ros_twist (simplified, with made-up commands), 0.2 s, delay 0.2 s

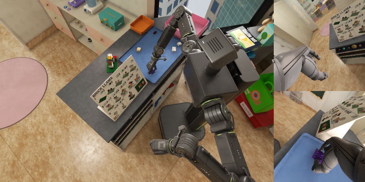R 274 -336 24, -9 15 -98, 85 52 0, 17, tips 14 18 91, 14 58 91, 5 38 53, -8 34 48, -18 34 43. L 382 299 361, 0 0 -100, -97 26 0, 30, tips 13 -10 104, 12 -69 105, 5 -37 63, -8 -34 55, -17 -32 50. Base. Camera 454 389 1157, -2 -45 -89, -99 15 -6

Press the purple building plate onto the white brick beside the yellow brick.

right_twist: {linear: {x: 0.189, y: -0.186, z: 0.071}, angular: {x: -0.01, y: 0.11, z: -0.39}}
right_gripper: {position: 0.002}
right_thumb: {thumb_x: 0.003, thumb_y: 0.005, thumb_z: 0.001}
right_index: {index_x: 0.005, index_y: -0.005, index_z: 0.001}
right_middle: {middle_x: 0.000, middle_y: 0.000, middle_z: 0.000}
right_ring: {ring_x: 0.000, ring_y: 0.000, ring_z: 0.000}
right_little: {little_x: 0.000, little_y: 0.000, little_z: 0.000}
left_twist: {linear: {x: -0.003, y: 0.002, z: 0.001}, angular: {x: 0.00, y: 0.00, z: 0.00}}
left_gripper: {position: 0.030}
left_thumb: {thumb_x: 0.000, thumb_y: 0.000, thumb_z: 0.000}
left_index: {index_x: 0.000, index_y: 0.000, index_z: 0.000}
left_middle: {middle_x: 0.000, middle_y: 0.000, middle_z: 0.000}
left_ring: {ring_x: 0.000, ring_y: 0.000, ring_z: 0.000}
left_little: {little_x: 0.000, little_y: 0.000, little_z: 0.000}
cmd_vel: {linear: {x: 0.000, y: 0.000}, angular: {z: 0.00}}
